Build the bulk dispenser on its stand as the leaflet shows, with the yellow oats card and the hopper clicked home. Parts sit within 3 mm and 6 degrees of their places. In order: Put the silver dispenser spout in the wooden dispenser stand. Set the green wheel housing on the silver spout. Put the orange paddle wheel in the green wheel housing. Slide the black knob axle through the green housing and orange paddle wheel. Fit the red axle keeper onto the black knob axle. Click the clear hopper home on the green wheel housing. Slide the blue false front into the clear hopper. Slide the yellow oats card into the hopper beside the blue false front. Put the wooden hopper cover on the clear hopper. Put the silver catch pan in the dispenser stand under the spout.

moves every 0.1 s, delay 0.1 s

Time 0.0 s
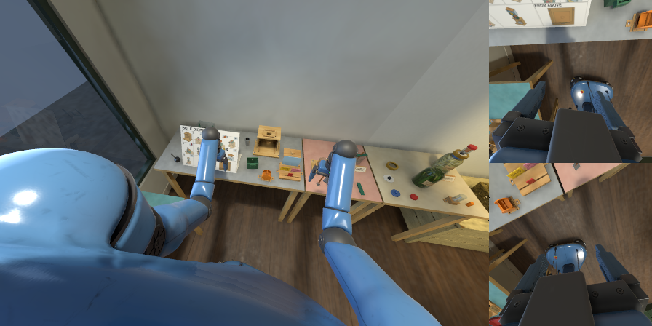C552 R589670347500600500592500461094e568637274 L461685383500600500592500461094e456645305

hold
R493507496502499500500 L510499498501501499500
R482519490505497499500 L525498494502503499500
R472528484508496499500 L538497491504506498500
R468532481510495499500 L546497489505508497500
R466534480511493498500 L550496489506509496500
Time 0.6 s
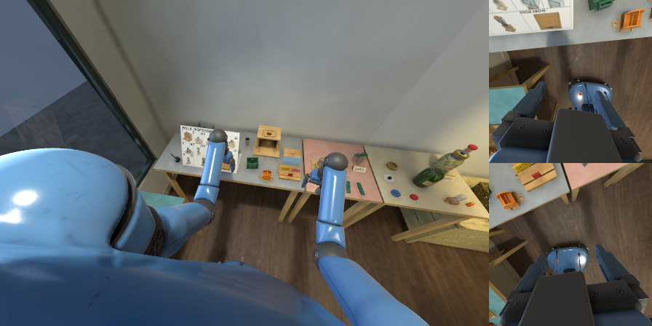C553 R580679342501600509594502466094e563643265 L473684380503600504589500455094e459646302

R465534480512492497500 L552496489506510496500
R464533480512491498500 L552496489506510495500
R463532481512491498500 L551497489506510495500
R462532481511491498500 L550497490506509496500
R462531481510491498500 L549496490505508496500
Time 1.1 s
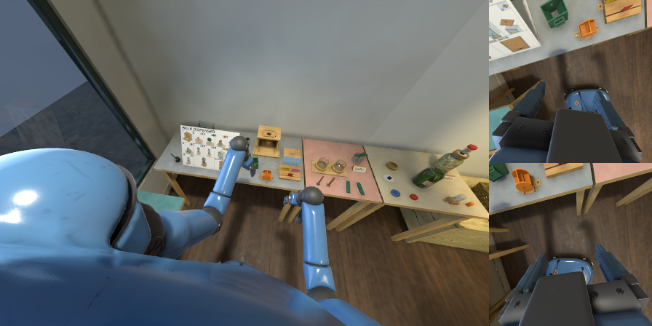C552 R560698332503595531598503482094e554654237 L502682374512598514579499439094e466649296

R462530481510491498500 L542497491504507497500
R462531481509492498500 L533498493503505498500
R462531480508493499500 L520498496502503498500
R462530480506493499500 L508499499
R467527482504494499500
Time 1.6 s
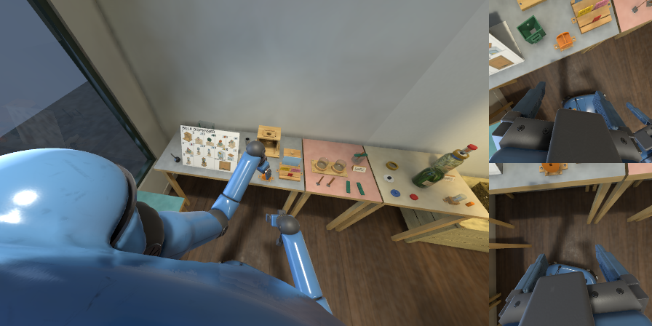C552 R539715321500588547600501497094e553656217 L520681371517597519573500432094e471648294

R474522485503495499500 L499500500
R484514490
hold
R499501499500499501500
hold
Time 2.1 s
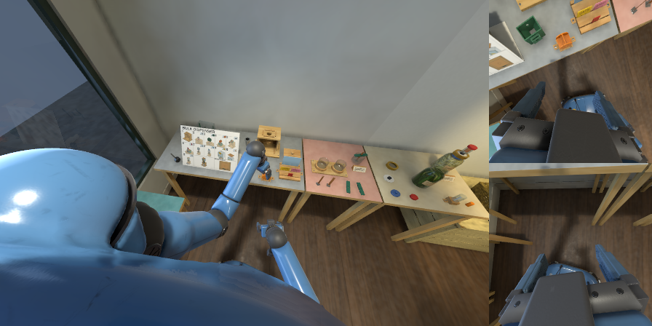C552 R529723315499587550600500503094e555655212 L520681371518597519573500432094e471648294

hold
B501501500
B503502500
B507504500
B510506500
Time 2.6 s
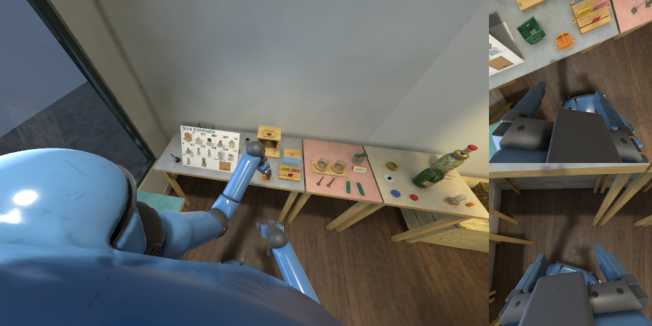C552 R529723316498586550600500504094e555655212 L520681371518597519573500432094e471649294

R500500502 B514509499
B517511499
B520513499
B522514499
B525516499
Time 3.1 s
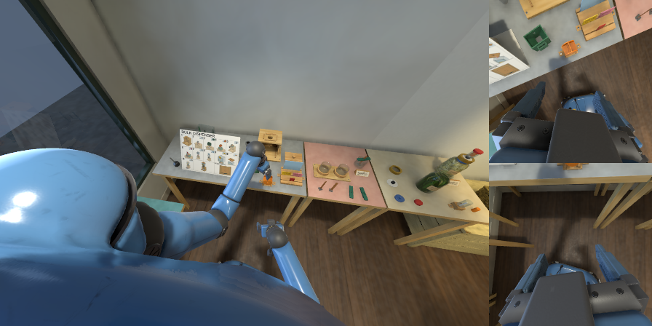C552 R529723316498587550600500504094e555655211 L520681371518597519573500432094e471649292

B528518499
B530519499
B532520499
B534521499
B536523498
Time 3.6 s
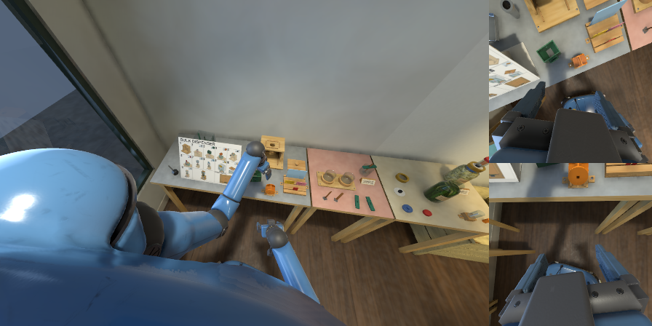C552 R529723316498587550600500504094e556655210 L520681371518597519573500432094e471649292

B537524498
B537524499
B538524499
B539525498
B539525498
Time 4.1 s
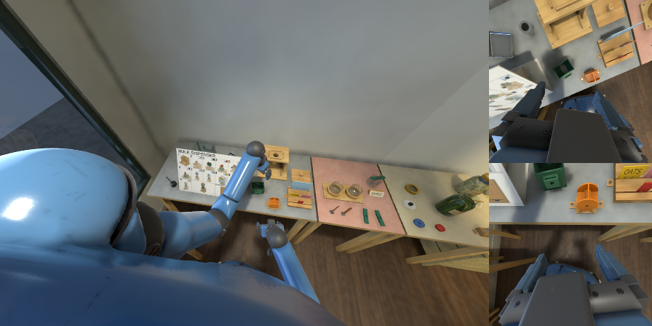C552 R529723316498587550600500504094e556655210 L520681371518597519573500432094e472648291

B539525499
B539524499
B538524498
B537524498
B536523499
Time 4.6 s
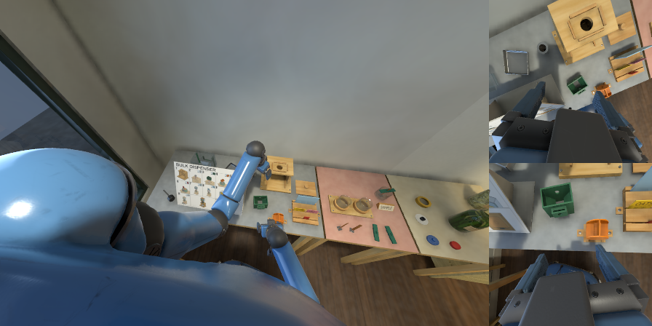C552 R529723315498587550600500504094e556655209 L520681371518597519573500432094e472648291

B534522499
B532520498
B531519498
B529518499
B526517499
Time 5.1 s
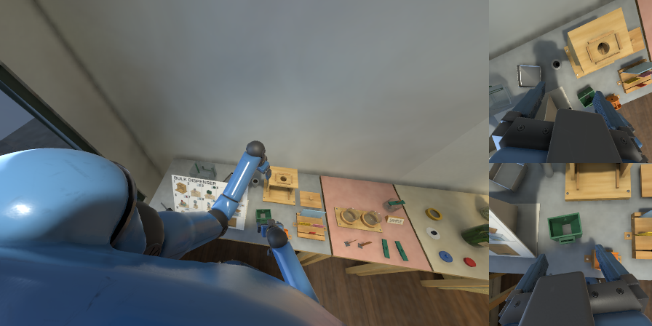C552 R529723315498587550600500504094e556655210 L520681371518597519573500432094e472648291

B523515499
B520513499
B517511500
B514509500
B511507500
